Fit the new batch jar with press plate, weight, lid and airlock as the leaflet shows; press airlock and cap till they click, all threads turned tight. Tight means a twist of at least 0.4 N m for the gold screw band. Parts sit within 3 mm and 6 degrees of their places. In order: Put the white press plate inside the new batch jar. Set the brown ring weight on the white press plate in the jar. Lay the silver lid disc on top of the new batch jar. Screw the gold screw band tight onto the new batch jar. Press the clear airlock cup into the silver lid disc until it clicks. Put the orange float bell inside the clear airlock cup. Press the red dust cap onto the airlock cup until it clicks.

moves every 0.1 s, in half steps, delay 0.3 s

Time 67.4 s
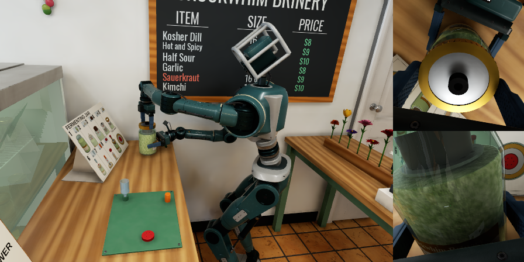C521 R434648584411513457457500590100e558644613 L437623585499600501541501409091e475573519

L503502502501512498490
L504502501499510497490
hold
hold
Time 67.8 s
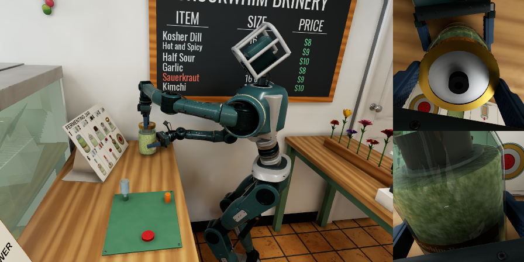C521 R434648584409513460460500592100e558644612 L436623585499600500508500400090e475573520

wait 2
L504500501501508498518
L504498501500502500500
L503498502500466500500
L502496501498426499500
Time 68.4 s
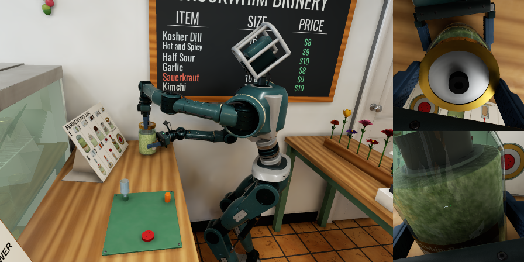C521 R434648584409513460460500592100e558644612 L436623585499600500507500400090e475573520

L500496500498408499500
L499496502500404500500
L499498502500404500500
L500496500500404500500e499492502
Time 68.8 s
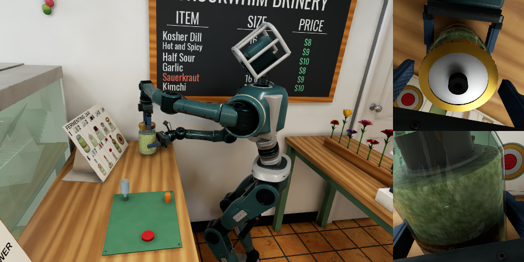C521 R434648584410513458458500591100e558644613 L437623585500600500550500413108e475573520

L498496499500404500500
L498496499500402500500
L500498500498402499500
L500498500498404499500
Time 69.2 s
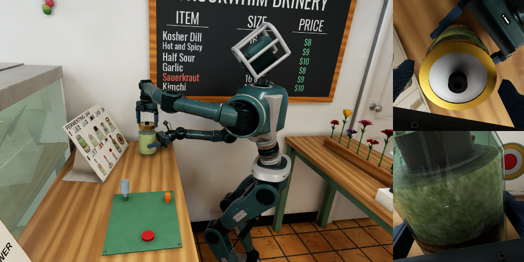C521 R434648584410513458458500591100e558644613 L437622585499600500595501469108e475571520

L499496502500402500500
L497496501500410500500
L500498500500444500500
L500500500500480500500
